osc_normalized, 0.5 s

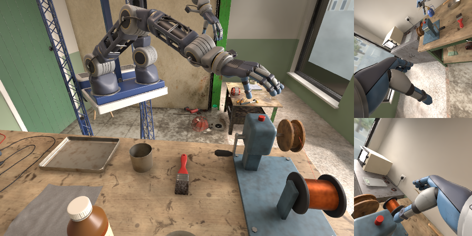R 996 43 301, 58 28 -76, 81 -23 54, 81, tips 13 -10 103, 18 89 104, 3 90 105, -11 90 102. L 528 339 370, 0 0 -100, -100 0 0, 81, tips 13 10 103, 18 -89 104, 3 -89 105, -11 -90 102. Camera 1207 -401 484, -68 52 -51, 62 79 -1

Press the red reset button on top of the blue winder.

[0.197, 0.126, -0.255, 0.000, 0.000, 0.000, -1.00, 0.000, 0.000, 0.000, 0.000, 0.000, 0.000, 0.000, 0.000, 0.000, 0.000, 0.000, 0.000, 0.000, 0.001, 0.000, 0.000, 0.000, 0.000, -1.00, 0.000, 0.000, 0.000, 0.000, 0.000, 0.000, 0.000, 0.000, 0.000, 0.000, 0.000, 0.000]
